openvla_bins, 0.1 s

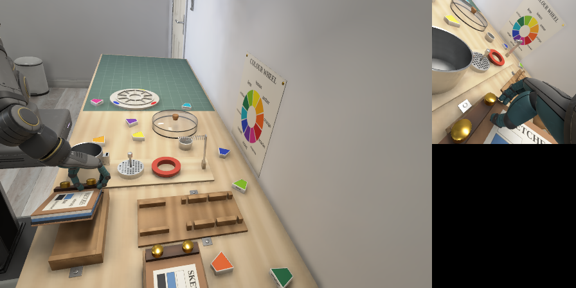R -314 103 633, -13 84 53, 91 -12 40, 28, tips 13 18 104, 17 59 105, 5 59 104. Base. Camera 1350, 13 -83 -54

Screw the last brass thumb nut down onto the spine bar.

128 128 128 134 89 103 89 128 128 128 128 128 128 128 128 128 128 128 128
